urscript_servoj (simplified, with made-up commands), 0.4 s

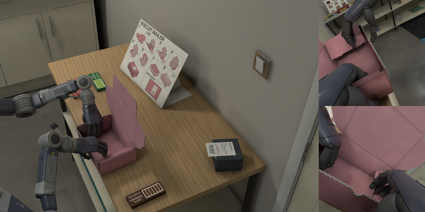R joints 30 57 -70 108 17 -88 57, 542 -82 876, 25 5 -97, 97 -2 25, 51, tips 16 19 124, 21 84 125, 4 86 126, -12 80 121, -28 82 109. L joints 13 66 -36 48 73 -100 -58, 565 82 839, -21 -2 -98, -8 100 0, 8, tips 15 -35 123, 21 -57 124, 4 -58 124, -12 -60 121, -28 -60 109. Torso joints 458. Base. Camera 299 -1198 2092, 33 68 -65, 90 -44 0
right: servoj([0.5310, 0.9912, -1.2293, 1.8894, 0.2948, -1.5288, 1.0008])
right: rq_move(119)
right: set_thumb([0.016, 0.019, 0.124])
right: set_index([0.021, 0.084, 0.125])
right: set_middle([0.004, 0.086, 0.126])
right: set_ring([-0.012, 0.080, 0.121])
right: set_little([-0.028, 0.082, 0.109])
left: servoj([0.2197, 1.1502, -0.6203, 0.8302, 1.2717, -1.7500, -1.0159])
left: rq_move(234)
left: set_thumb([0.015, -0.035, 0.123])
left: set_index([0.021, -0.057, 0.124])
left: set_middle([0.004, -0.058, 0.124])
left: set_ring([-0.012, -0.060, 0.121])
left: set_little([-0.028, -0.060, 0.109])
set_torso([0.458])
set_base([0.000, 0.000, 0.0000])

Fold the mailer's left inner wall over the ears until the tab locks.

right: servoj([0.5318, 0.9904, -1.2295, 1.8938, 0.2945, -1.5327, 1.0028])
right: rq_move(121)
right: set_thumb([0.017, 0.019, 0.124])
right: set_index([0.021, 0.083, 0.125])
right: set_ring([-0.013, 0.080, 0.122])
left: servoj([0.2387, 1.1449, -0.5740, 0.8362, 1.3136, -1.7767, -1.0012])
left: rq_move(255)
left: set_thumb([0.020, -0.069, 0.107])
left: set_index([0.020, -0.039, 0.117])
left: set_middle([0.005, -0.048, 0.120])
left: set_ring([-0.012, -0.053, 0.120])
left: set_little([-0.027, -0.056, 0.109])
set_base([0.000, 0.000, 0.0002])
